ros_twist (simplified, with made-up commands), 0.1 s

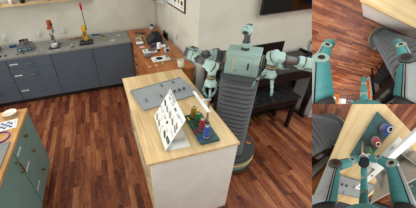R 533 -152 304, 0 0 -100, 70 -72 0, 27, tips 0 -21 146, 19 11 147, -19 11 147. L 404 207 377, 0 0 -100, 0 -100 0, 142, tips 0 82 147, 71 -41 147, -71 -41 147. Base. Camera 1945 140 1232, -73 -38 -57, -43 90 -5

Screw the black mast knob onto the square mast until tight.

right_twist: {linear: {x: 0.000, y: 0.000, z: 0.000}, angular: {x: 0.00, y: 0.00, z: 0.00}}
right_gripper: {position: 0.010}
right_thumb: {thumb_x: 0.000, thumb_y: -0.014, thumb_z: -0.002}
right_index: {index_x: 0.000, index_y: 0.000, index_z: 0.000}
right_middle: {middle_x: -0.015, middle_y: -0.003, middle_z: -0.002}
left_twist: {linear: {x: 0.000, y: 0.000, z: 0.000}, angular: {x: 0.00, y: 0.00, z: 0.00}}
left_gripper: {position: 0.142}
left_thumb: {thumb_x: 0.000, thumb_y: 0.000, thumb_z: 0.000}
left_index: {index_x: 0.000, index_y: 0.000, index_z: 0.000}
left_middle: {middle_x: 0.000, middle_y: 0.000, middle_z: 0.000}
cmd_vel: {linear: {x: 0.000, y: 0.000}, angular: {z: 0.00}}
